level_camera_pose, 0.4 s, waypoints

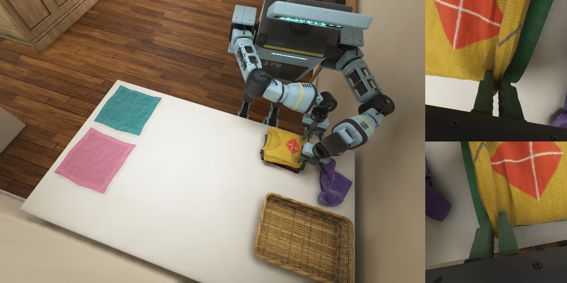R 513 876 490, -6 94 -35, -93 7 36, 8. L 464 874 364, -15 99 5, 92 16 -36, 8. Base. Camera 969, 4 88 46, 100 -5 0
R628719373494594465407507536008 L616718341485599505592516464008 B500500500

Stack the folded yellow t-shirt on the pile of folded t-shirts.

R629719373495594465407508536006 L616718341486599505592515464006
